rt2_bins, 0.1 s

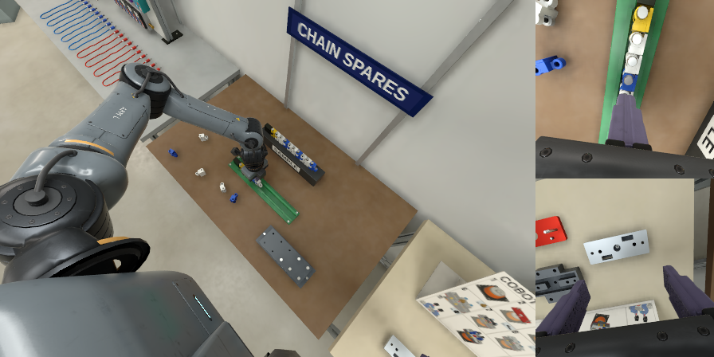R 340 -486 187, 0 0 -100, 0 100 0, 94. L 390 317 83, 0 -1 -100, 100 2 0, 0. Base. Head 47 69. Camera 198 41 921, 25 27 -93, 73 -68 0

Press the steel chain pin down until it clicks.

0 128 128 128 128 128 128 0 128 128 124 128 128 128 255 128 128 128 128 128
